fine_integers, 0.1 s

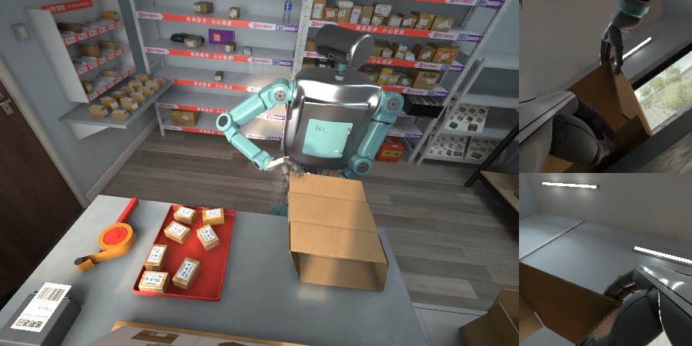R 429 -143 198, 77 59 -24, 19 15 97, 52, tips 13 14 124, 21 81 125, 5 81 125. L 411 -57 3, 98 -18 -5, -5 1 -100, 0, tips 16 -50 121, 21 -63 125, 4 -64 124. Base. Camera 1109 -249 797, -75 -4 -66, -11 99 6
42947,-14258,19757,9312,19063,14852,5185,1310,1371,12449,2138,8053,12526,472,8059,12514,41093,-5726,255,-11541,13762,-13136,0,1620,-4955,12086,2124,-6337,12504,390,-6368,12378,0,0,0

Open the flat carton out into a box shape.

42978,-9709,20192,9308,19049,14914,3790,1732,1871,12439,2151,7923,12516,372,7909,12515,41029,-5810,206,-11530,13806,-13126,0,1726,-6358,11384,2003,-4800,11892,411,-5948,12209,-2,0,0
